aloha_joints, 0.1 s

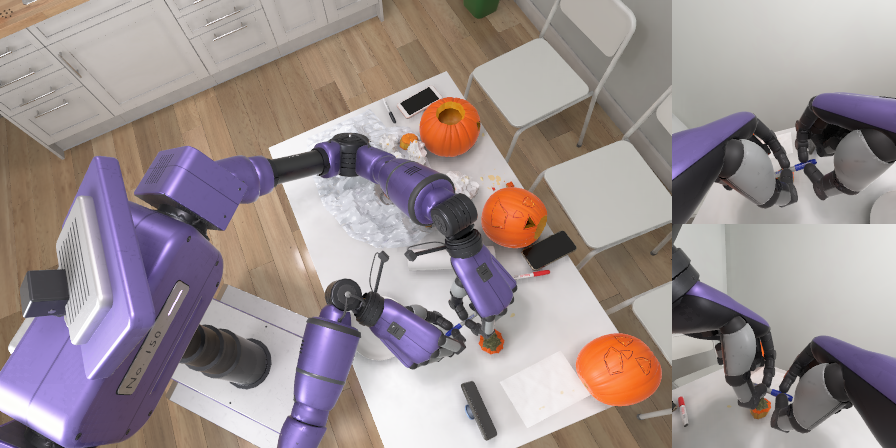R joints 69 -15 -87 83 -1 -100 125, 745 323 152, 52 35 -78, 81 -50 31, 0, tips 29 64 196, 32 94 199, 11 76 118, -17 72 105, -38 71 95. L joints 39 47 -21 106 70 -73 8, 772 364 154, -3 -28 -96, -89 45 -10, 0, tips 31 -65 196, 34 -92 199, 11 -79 110, -18 -76 97, -39 -73 88. Torso joints 401. Camera 754 65 1489, -30 30 -91, 90 40 -17
[0.676, 0.828, -0.358, 1.855, 1.229, -1.276, 0.136, 0.00, 0.031, -0.065, 0.196, 0.034, -0.092, 0.199, 0.011, -0.079, 0.110, -0.018, -0.076, 0.097, -0.039, -0.073, 0.088, 1.204, -0.267, -1.526, 1.453, -0.016, -1.742, 2.182, 0.00, 0.029, 0.064, 0.196, 0.032, 0.094, 0.199, 0.011, 0.076, 0.118, -0.017, 0.072, 0.105, -0.038, 0.071, 0.095, 0.401]

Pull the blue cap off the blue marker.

[0.676, 0.827, -0.358, 1.856, 1.228, -1.277, 0.139, 0.00, 0.035, -0.090, 0.183, 0.035, -0.072, 0.188, 0.011, -0.079, 0.110, -0.018, -0.076, 0.097, -0.038, -0.073, 0.088, 1.204, -0.267, -1.526, 1.452, -0.016, -1.741, 2.182, 0.00, 0.030, 0.072, 0.193, 0.033, 0.085, 0.195, 0.011, 0.077, 0.115, -0.018, 0.074, 0.103, -0.037, 0.071, 0.094, 0.401]
